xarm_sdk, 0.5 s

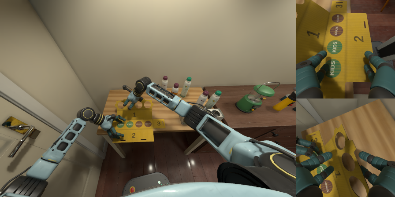R 575 25 88, 19 47 -86, 86 -51 -9, 54, tips 19 -35 118, 19 35 118, -19 36 118, -19 -35 118. L 437 93 26, -10 -64 -76, -99 16 0, 87, tips 19 51 131, 19 -51 131, -19 -50 131, -19 54 130. Base. Head -12 48. Camera 127 -16 619, 65 -14 -74, -21 -98 0
right.set_servo_cartesian([575.0, 24.8, 88.0, -174.2, -29.9, 56.5])
right.set_gripper_position(411)
right.move_thumb(18.6, -35.1, 118.2)
right.move_index(18.6, 35.2, 118.0)
right.move_middle(-18.6, 35.9, 118.1)
right.move_ring(-18.6, -35.2, 118.0)
left.set_servo_cartesian([437.4, 93.4, 26.5, -179.7, -40.2, -99.3])
left.set_gripper_position(659)
left.move_thumb(18.6, 51.5, 131.0)
left.move_index(18.6, -51.3, 131.0)
left.move_middle(-18.6, -50.0, 130.7)
left.move_ring(-18.6, 54.5, 130.3)
base.move(0.0, 0.0, 0.0)
head.move(-12.0, 48.0)

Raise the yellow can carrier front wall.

right.set_servo_cartesian([539.8, 20.2, 145.2, -178.1, -30.8, 67.8])
right.set_gripper_position(212)
right.move_thumb(18.6, -22.1, 113.9)
right.move_index(18.6, 15.3, 111.1)
right.move_middle(-18.6, 14.8, 110.9)
right.move_ring(-18.6, -15.3, 111.1)
left.set_servo_cartesian([436.5, 92.8, 22.9, -182.2, -40.2, -97.6])
left.set_gripper_position(660)
left.move_thumb(18.6, 51.8, 130.7)
left.move_index(18.6, -52.0, 131.0)
left.move_middle(-18.6, -51.7, 131.4)
left.move_ring(-18.6, 47.6, 131.5)
